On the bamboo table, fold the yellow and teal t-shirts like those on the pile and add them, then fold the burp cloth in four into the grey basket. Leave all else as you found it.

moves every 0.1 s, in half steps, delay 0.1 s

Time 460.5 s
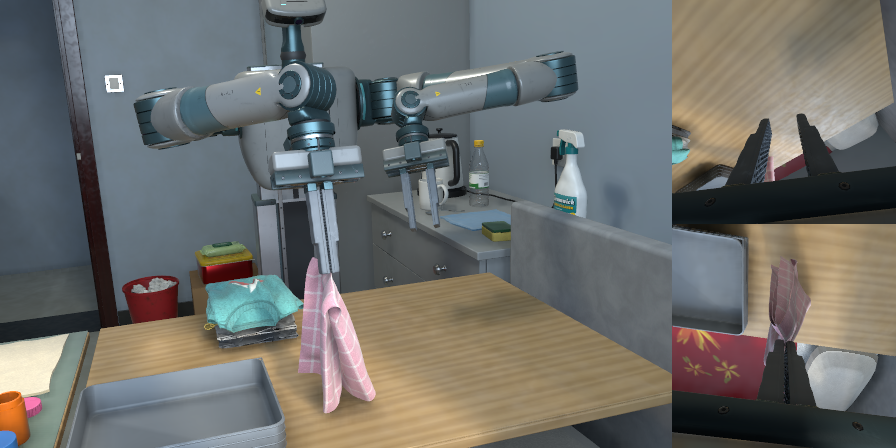C514 R494567462508595471596500527002e423513536 L542574553503586448596483478035e620504609

R426506480502500488500e433512497 L535472510518532496500
R426506482503500486500 L531472509517534495504
R424506481503500486500 L529476508517532495500
R425508484503500486500 L525478507515530495500
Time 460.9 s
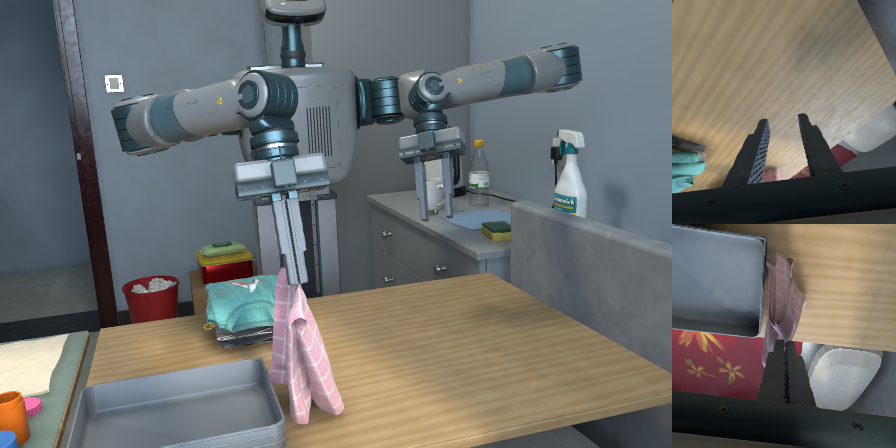C514 R483569458513595471596495527002e412515536 L548570554498590457590484461039e626499619

R425512484503500486500 L523480506512528496500
R427518485503500486500 L519484507511526498504
R429522483503500486500 L517486506510524497500
R431524484502500488500 L515488505509522499500
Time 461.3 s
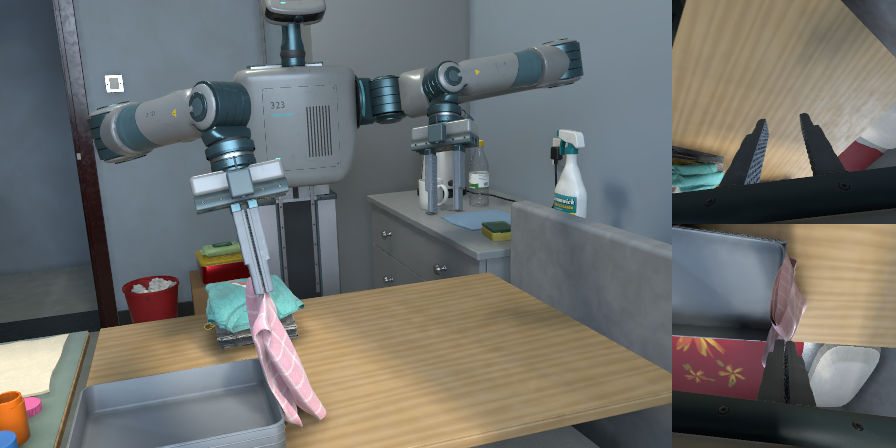C514 R472571455520594473595487527002e401518537 L552567555493593465582485445043e628498624

R441524487502500488500 L511490504507518498500
R454520492 L507492505505514498500
R470512496500502494500
hold
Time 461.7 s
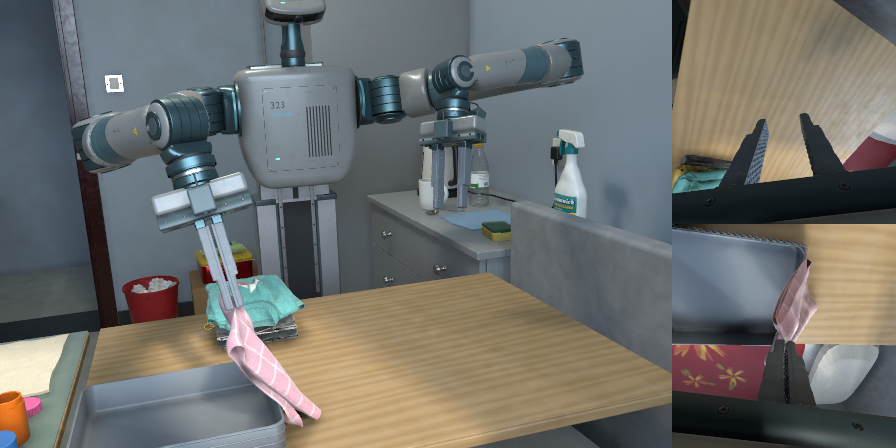C514 R463575453526593474595481527002e393522538 L554566555491595469576487437043e629497626

hold
hold
hold
hold
hold
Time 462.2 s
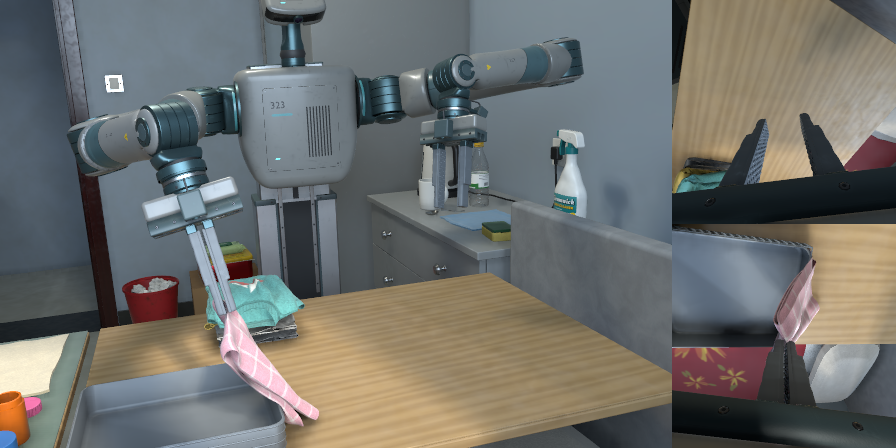C514 R460576452527593474594479526002e391523539 L554565556491595470575487435043e629497626

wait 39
R494502498497500497500
R488508492496502494500
R480518484493506491500e482512504
R473524480491508488500e474518508
R468528478490510486500e469530510
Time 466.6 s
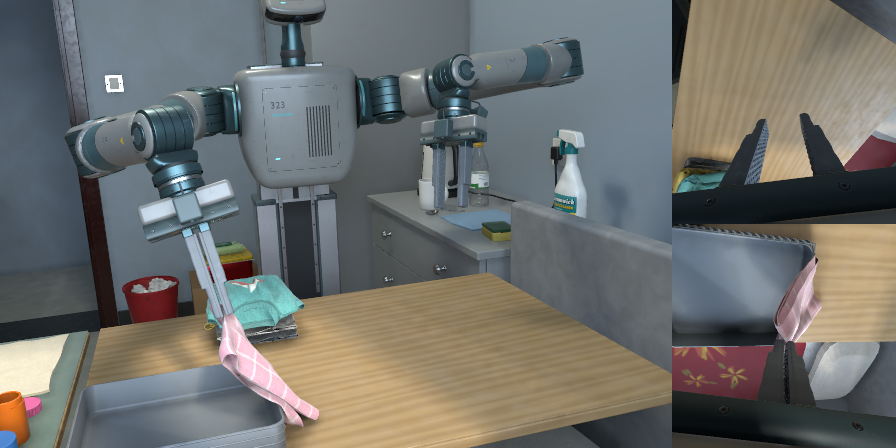C514 R459577451529592472594478525002e390524539 L554565556491595470575487435043e629497626

R463530478490508486500e468534512
R462532480494508487500
R462530482496508488500
R463532485498508489500
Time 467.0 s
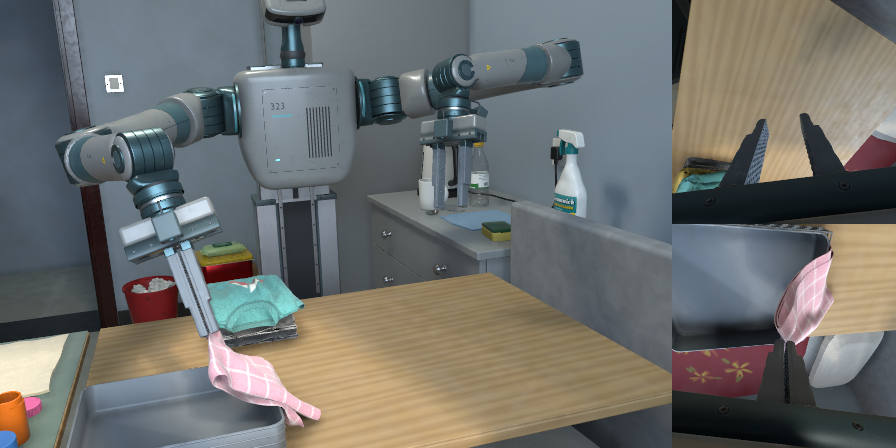C514 R454582447534588466594472522002e384528541 L554565556491595470575487435043e629497626

R460532486500508489500
R460532488499506491500
R459530490499506491500
R458532492501506492500
